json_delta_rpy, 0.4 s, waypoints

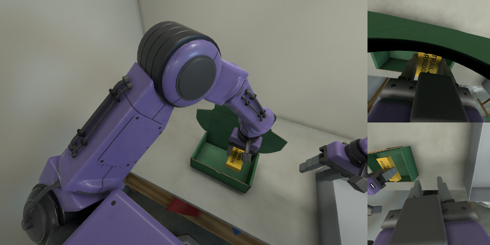R 503 -161 200, -3 25 -97, 10 -96 -26, 42. L 494 48 112, 0 0 -100, 10 -100 0, 54. Base. Head 34 49. Camera 114 44 662, 55 37 -75, 56 -83 0

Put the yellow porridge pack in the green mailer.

{"right": {"position": {"x": 0.5, "y": 0.4, "z": -0.1}}, "left": {"position": {"x": 0.1, "y": 0.8, "z": -74.8}, "rotation": {"roll": -0.1, "pitch": 0.0, "yaw": 0.0}, "grip": 0.56}, "head": {"pan": -0.1, "tilt": 0.0}}
